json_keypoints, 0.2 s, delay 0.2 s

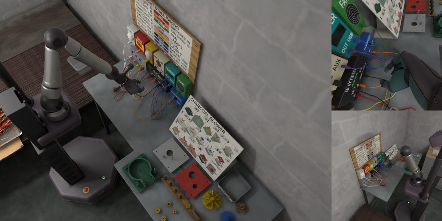R 545 -110 198, 65 27 -71, -3 -93 -38, 11, tips 15 29 124, 15 65 126, 6 43 74, -10 40 66, -21 39 60. Base. Camera 30 -981 1634, 32 39 -87, 79 -62 1
{"arm": {"points": [466.2, -141.9, 282.6, 545.1, -95.9, 203.4, 544.2, -124.3, 191.8], "thumb": [14.9, 28.7, 124.3], "index": [15.1, 65.3, 125.7], "middle": [6.5, 43.4, 74.0], "ring": [-9.8, 40.1, 66.1], "little": [-21.3, 39.3, 59.8]}, "base": [0.0, 0.0, 0.000]}

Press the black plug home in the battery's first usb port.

{"arm": {"points": [459.2, -141.7, 292.5, 538.1, -95.4, 213.2, 537.1, -123.8, 201.7], "thumb": [14.5, 28.2, 124.1], "index": [15.0, 65.1, 125.6], "middle": [6.4, 43.4, 73.7], "ring": [-9.8, 40.1, 66.2], "little": [-21.1, 39.3, 59.9]}, "base": [0.2, 0.0, 0.000]}
